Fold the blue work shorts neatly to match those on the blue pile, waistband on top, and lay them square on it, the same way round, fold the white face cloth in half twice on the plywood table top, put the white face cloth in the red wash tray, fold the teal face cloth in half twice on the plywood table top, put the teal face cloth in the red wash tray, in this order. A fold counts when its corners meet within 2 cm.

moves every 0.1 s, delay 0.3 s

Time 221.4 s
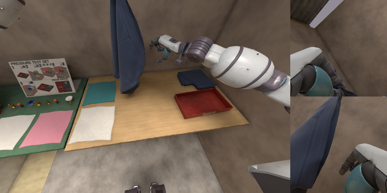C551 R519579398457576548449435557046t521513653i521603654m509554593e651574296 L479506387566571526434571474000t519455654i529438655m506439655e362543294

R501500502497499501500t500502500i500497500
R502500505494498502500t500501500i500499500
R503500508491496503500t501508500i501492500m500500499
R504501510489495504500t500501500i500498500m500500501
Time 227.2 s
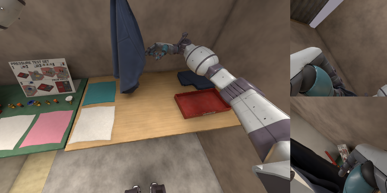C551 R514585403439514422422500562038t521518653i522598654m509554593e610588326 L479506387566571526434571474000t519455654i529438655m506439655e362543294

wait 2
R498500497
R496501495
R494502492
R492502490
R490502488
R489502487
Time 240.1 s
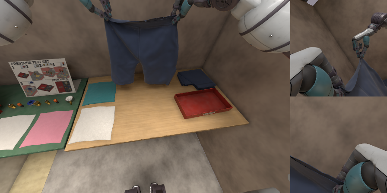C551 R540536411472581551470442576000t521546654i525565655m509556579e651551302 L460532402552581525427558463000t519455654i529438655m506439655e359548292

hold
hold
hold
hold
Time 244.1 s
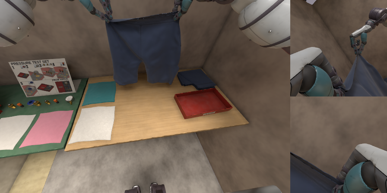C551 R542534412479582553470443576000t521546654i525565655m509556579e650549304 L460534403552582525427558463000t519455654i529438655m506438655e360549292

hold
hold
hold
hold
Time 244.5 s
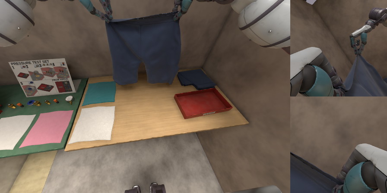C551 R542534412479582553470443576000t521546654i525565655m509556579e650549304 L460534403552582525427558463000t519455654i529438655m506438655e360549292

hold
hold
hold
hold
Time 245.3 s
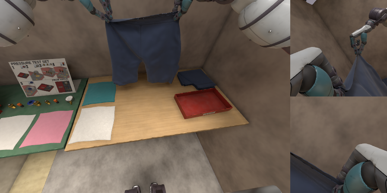C551 R542534412479582553470443576000t521546654i525565655m509556579e650549304 L460534403552582525427558463000t519455654i529438655m506438655e360549292

hold
hold
hold
hold
hold
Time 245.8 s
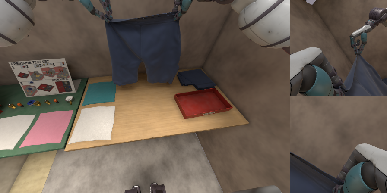C551 R542534412479582553470443576000t521546654i525565655m509556579e650549304 L460534403552582525427558463000t519455654i529438655m506438655e360549292

hold
hold
R500500506 L499500507500498500500
R500501513 L499501515501496500500
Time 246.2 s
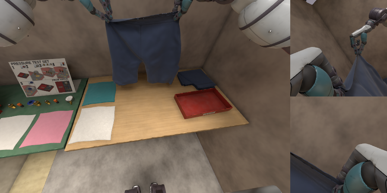C551 R542534412479582553470443576000t521546654i525565655m509556579e650549304 L460534403552582525427558463000t519455654i529438655m506438655e360549292

R500504521501500500500 L498503524501494500500
R501506527 L498505532501492500500e509496510
R500508532502500501500 L498507537501491499500e510496512
R500508535 L498507539501490499500
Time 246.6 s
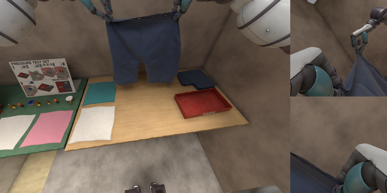C551 R542534415479582553470443576000t521546654i525565655m509556579e648549306 L460534406551581527428558462000t519455654i529438655m506439655e361549294

R500512535502500501500 L498511539501489499500
R500510535e487505512 L498510539502489499500
R500513534503500500500e487505511 L497513538502489500500
R500513534503500501500e487506511 L498514537502489500500
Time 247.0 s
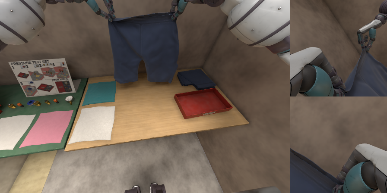C551 R542537428478581554470442575000t521546654i525565655m509556579e644552310 L459537420549581533434559454000t519455654i529438655m506438655e365548299

R500517533502500501500 L497516536502490499500
R501518533502500501500 L497519536502492499500
R500520533503500501500 L497520536502493499500e517506514
R500522532 L497522535502493500500
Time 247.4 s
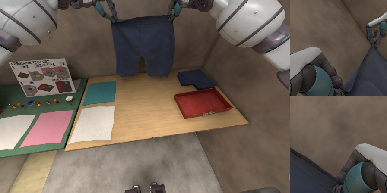C551 R541543443478580556470439574000t521546654i525565655m509556579e638554316 L459542437545580541442561446000t519455654i529438655m506438655e372548305

R500523529 L496523531502493500500
R500521525502501501500 L496521526502494499500
R501517519 L496517520502495500500
R501513514502500500500 L497513514501496500500
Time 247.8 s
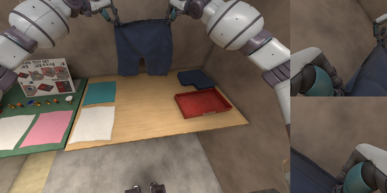C551 R541551456477578558471438573000t521546654i525565655m509556579e631558321 L458551452542578546448562442000t519455654i529439654m506438655e380551311

R502506507 L497506507
L498502502
hold
hold
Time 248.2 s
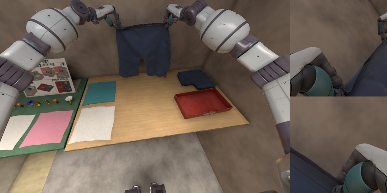C551 R540559465476577559471436572000t521546654i525565655m509556579e626561324 L458558461540577550452564440000t519455654i529439654m506438655e386556315

hold
R502504495e506499496 L498505496
R502509490500499500500 L498509491500499501500
R503515484499499500500 L499514484499499502500
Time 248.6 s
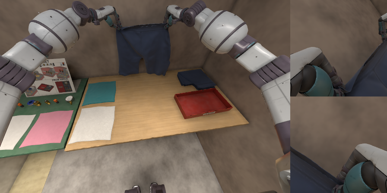C551 R540559466477577560471436571000t521546654i525565655m509556579e625562325 L458559462540577550452564440000t519455654i529439654m506438655e386556315

R504518479498498500500 L499517478e479500485
R504521474498498500500 L499521474499500502500e477500482
R504525472498497499500 L499524472498500502500e477502481
R504527472497496499500 L500526472497501502500e479503482
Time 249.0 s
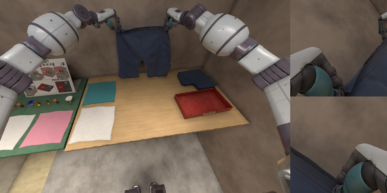C551 R540563462476577559471437571000t521546654i525565655m509556579e628563322 L458563458539577550452563439000t519455654i529439654m506438655e383557312

R504527472497495498500 L500527472497502502500e481504483
R504527472497495498500 L500526472497503503500e483503484
R504526472496495499500 L499526472497503503500
R504527471496495498500 L499526472497503503500
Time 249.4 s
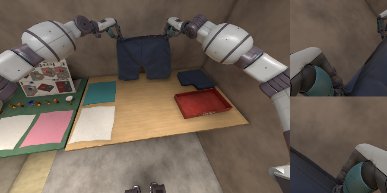C551 R541573451475579556467439572000t521546654i525565655m509556579e636567316 L459573447537579548450561438000t519455654i529439655m506438655e373558305

R503527471496495498500 L499526472496502503500
R503526472496495498500 L499526472496502503500
R504527472496495498500 L500526471497503503500e486502485
R504527471496494498500 L499526471497503503500e487501485
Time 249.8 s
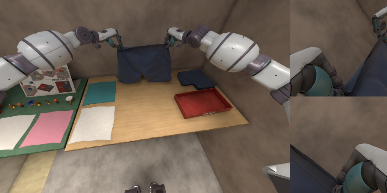C551 R542584439474582551460443572000t521546654i525565655m509556579e642568308 L459585435536582544446557438000t519455654i529438655m506438655e367560298

R504527471496495498500 L499525472496502503500e488502486
R503523474496495499500 L499523474497502503500e490502487
R503523476496496499500 L499523477497502503500e491503488
R502517481497496499500 L498516482498502502500e493501491
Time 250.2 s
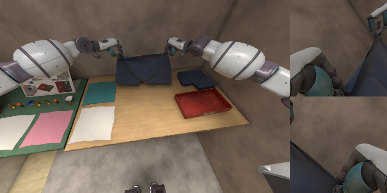C551 R542596426473585544454448572000t521546654i525565655m509556579e648569301 L460596423535585539441552438000t519455654i529438655m506438655e361561292

R502513486 L498512487498501501500
R502507493 L498507493
L498502498499500501500
hold
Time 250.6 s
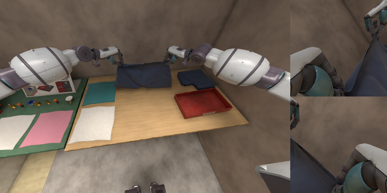C551 R543604417472587539449452571000t521546654i525565655m509556579e652568296 L460604413533588535438548438000t519455654i529438655m506438655e358562288

hold
L497500500
R502500499
hold
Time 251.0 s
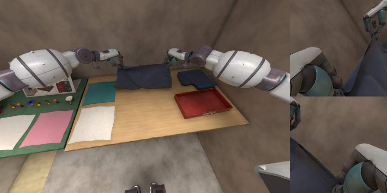C551 R543606415471588538448452571000t521546654i525565655m509556579e653568295 L461606411533588534437547438000t519455654i529438655m506438655e357563287

hold
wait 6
R502503496499499499500 L498503496
R503507492499498499500 L499507492499500501500
R504511488499498499500 L499511487499501502500
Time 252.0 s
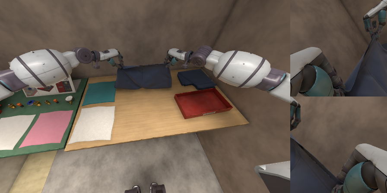C551 R543606415471588538448452571000t521546654i525565655m509556579e653568295 L461606411533588533437547438000t519455654i529438655m506438655e357563287

R504514484498497498500 L500514484499501502500
R505517481498496498500e507493491 L501517480498501502500
R505518479498496498500 L501518478498502502500
R505519478497496498500 L500519478498502503500
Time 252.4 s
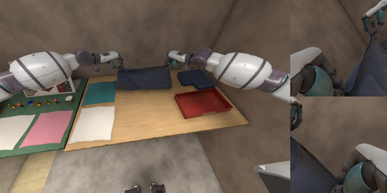C551 R543610411472589536446454570000t521546654i525565655m509556579e654568294 L461610407532589532436546438000t519455654i529438655m506438655e356563285

R505521478497496498500 L501521477498502503500
R504521478497496498500 L501520478498502502500e494500491
R505521478497496498500 L501520478498502502500
R505520478497496498500 L500520478497501503500
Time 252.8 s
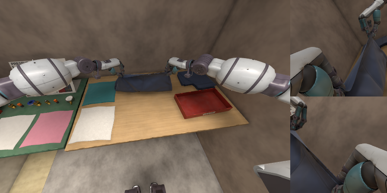C551 R544618402473591532440458568000t521546654i525565655m509556579e657567290 L462618398531591529433542439000t519455654i529438655m506438655e354565282

R505520478497496498500 L500521477497501503500
R504520478498497498500 L500520477498502503500
R505522478498497498500 L500521477498502503500
R505522478498496497500 L500521478498502503500
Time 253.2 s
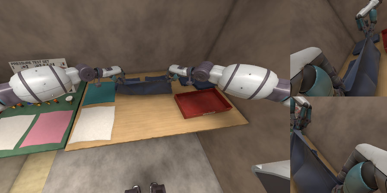C551 R545626393474592527435462566000t521546654i525565655m509556579e659566286 L463626388529592525431538439000t519455654i529438655m506438655e352566278

R505520478497496497500 L500521479498502502500
R504521478497496498500 L500522478498502502500
R504522477498497498500 L500522478498502503500
R505522477498497498500 L499522478498502503500e497502493
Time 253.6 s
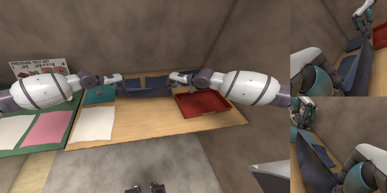C551 R546635384475594524431466564000t521546654i525565655m509556579e661567282 L464635379527594522427535441000t519455654i529438655m506438655e351568275

R505521477498496498500 L499522478499502503500e497502493
R504521478498496497500 L499521478499502503500
R504522477497496497500 L499522478498502503500
R504521478497497497500 L499521478498501503500
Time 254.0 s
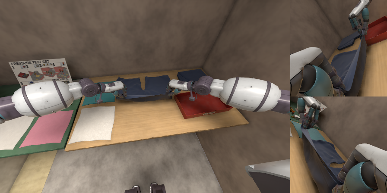C551 R547644374477595520427469561000t521546654i525566655m509556579e663567279 L465644369525595519425532442000t519455654i529438655m506438655e350571272

R505521477498497498500 L499522478498501503500
R505522477498496498500 L499522478498502503500
R505521477498496497500e502497497 L499521478498502503500
R504521477497497497500 L499521478498502503500
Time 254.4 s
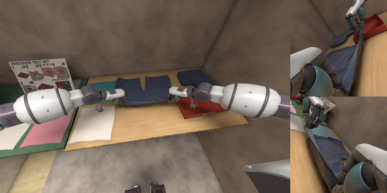C551 R548653365479596516423474558000t521546654i525566655m509556579e664568277 L466653360523596517422528444000t519455654i529438655m506438655e349573269

R504521477497498496500 L499521478498503503500
R504519479497498496500 L498519480498503503500
R504517481498498497500 L498517481498502503500
R504513485498499497500 L498514485499502503500
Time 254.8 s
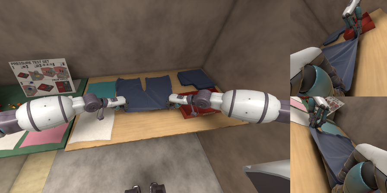C551 R549662355482598513420478555000t521546654i525566655m509556579e665568275 L467662350521597514420525446000t519455654i529438655m506438655e348577266

R504510488498499498500 L497510489
R503505494 L497506494
hold
R503501499
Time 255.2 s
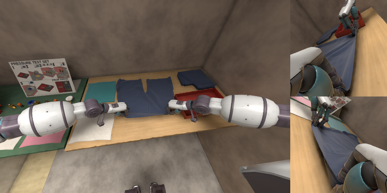C551 R549668348485598510418482554000t521546654i525566655m509556579e665570273 L468668343519598512417522449000t519455654i529438655m506437655e348579264

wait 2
R502502499 L497502501
R501503500 L498504501
R501503500 L498505500
R500503500500500499500 L499505500
